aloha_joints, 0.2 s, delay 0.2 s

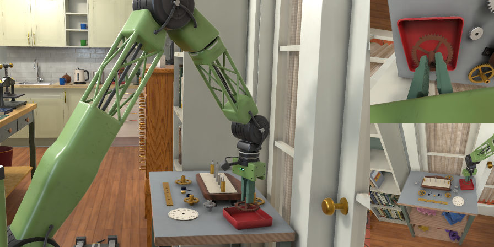R joints 13 28 116 0 36 4, 714 -154 61, 0 0 -100, 29 96 0, 13. Torso joints 535. Base. Camera -353 -889 526, 72 68 -16, 69 -72 1
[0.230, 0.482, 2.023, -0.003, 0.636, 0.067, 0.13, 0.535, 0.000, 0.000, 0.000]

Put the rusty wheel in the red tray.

[0.231, 0.490, 2.029, -0.001, 0.622, 0.170, 0.07, 0.535, 0.000, 0.000, 0.000]
